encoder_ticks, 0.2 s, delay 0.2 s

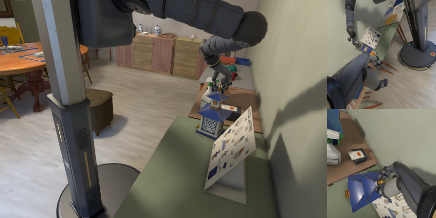R joints 63 62 -92 114 28 -76 103, 494 -327 264, 0 0 -100, 81 -58 0, 25, tips 15 27 124, 23 68 126, 6 67 125, -10 40 66, -22 39 59. L joints 58 75 -61 109 118 -79 -78, 397 295 401, 2 -1 -100, 27 96 -1, 36, tips 15 -21 124, 24 -72 125, 6 -72 125, -10 -40 66, -22 -39 59. Torso joints 798. Base. Camera -371 -740 607, 66 59 -47, 69 -72 6
2762,2759,996,3347,2370,1180,3216,25,15,27,124,23,68,126,6,67,125,-10,40,66,-22,39,59,2704,2904,1354,3289,3388,1145,1161,36,15,-21,124,24,-72,125,6,-72,125,-10,-40,66,-22,-39,59,798,0,0,2048

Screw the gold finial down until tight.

2795,2857,945,3340,2395,1502,2880,27,15,25,124,23,68,126,6,68,125,-10,41,67,-21,39,59,2704,2903,1353,3287,3388,1144,1160,36,15,-21,124,24,-72,125,6,-72,125,-10,-40,66,-22,-39,59,798,0,0,2048
